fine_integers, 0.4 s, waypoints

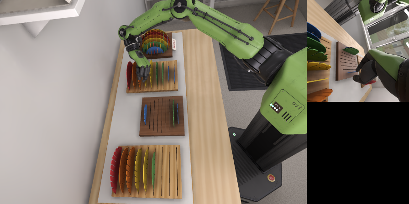R 430 -487 145, 43 29 -85, -36 92 13, 5, tips 15 32 124, 15 61 126, 6 44 74, -10 40 66. Base. Camera 554 100 843, -13 -52 -84, -88 46 -15
43048,-48681,14547,-4426,25905,3075,475,1525,3246,12447,1538,6084,12580,645,4358,7410,-996,4018,6552,0,0,0

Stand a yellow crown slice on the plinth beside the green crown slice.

43132,-48520,14546,-4444,25901,3061,519,1484,3173,12449,1502,6080,12574,568,4370,7360,-1000,4050,6507,2,0,1983
